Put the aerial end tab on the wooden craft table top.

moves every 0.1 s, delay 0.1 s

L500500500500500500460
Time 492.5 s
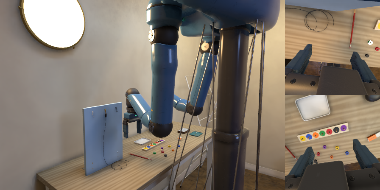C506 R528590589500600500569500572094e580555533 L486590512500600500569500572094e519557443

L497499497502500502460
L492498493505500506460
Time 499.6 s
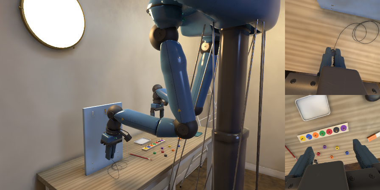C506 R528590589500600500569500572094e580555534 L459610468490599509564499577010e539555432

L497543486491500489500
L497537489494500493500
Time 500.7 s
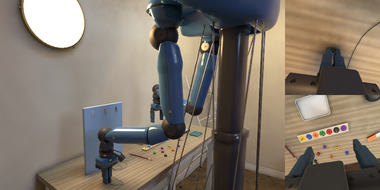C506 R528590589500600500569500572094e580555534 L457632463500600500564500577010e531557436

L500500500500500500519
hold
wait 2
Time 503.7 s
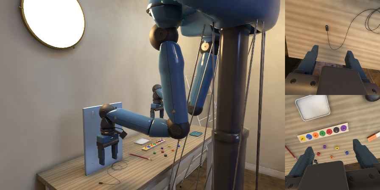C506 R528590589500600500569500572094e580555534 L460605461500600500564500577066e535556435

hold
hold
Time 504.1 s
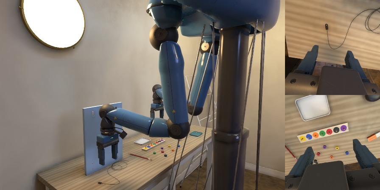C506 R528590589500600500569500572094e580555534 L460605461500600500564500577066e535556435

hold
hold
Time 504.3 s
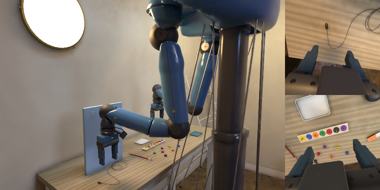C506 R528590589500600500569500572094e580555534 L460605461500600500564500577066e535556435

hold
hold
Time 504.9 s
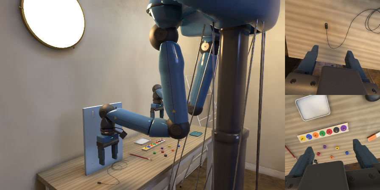C506 R528590589500600500569500572094e580555534 L460605461500600500564500577066e535556435

hold
hold
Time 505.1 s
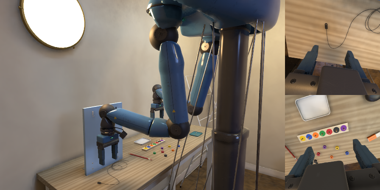C506 R528590589500600500569500572094e580555534 L460605461500600500564500577066e535556435

hold
hold
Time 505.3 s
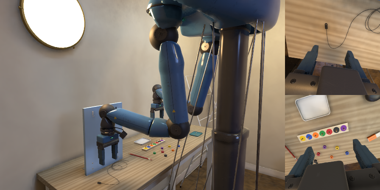C506 R528590589500600500569500572094e580555534 L460605461500600500564500577066e535556435

hold
hold
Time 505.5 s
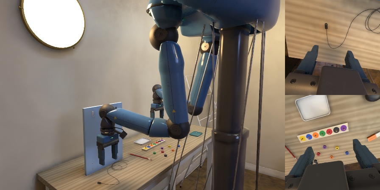C506 R528590589500600500569500572094e580555534 L460605461500600500564500577066e535556435

hold
hold
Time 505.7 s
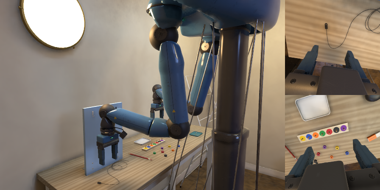C506 R528590589500600500569500572094e580555534 L460605461500600500564500577066e535556435

hold
hold
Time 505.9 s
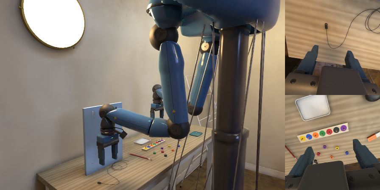C506 R528590589500600500569500572094e580555534 L460605461500600500564500577066e535556435

hold
hold
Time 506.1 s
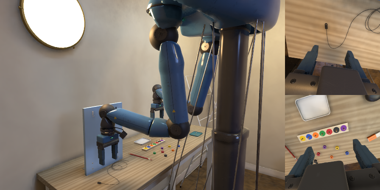C506 R528590589500600500569500572094e580555534 L460605461500600500564500577066e535556435

done
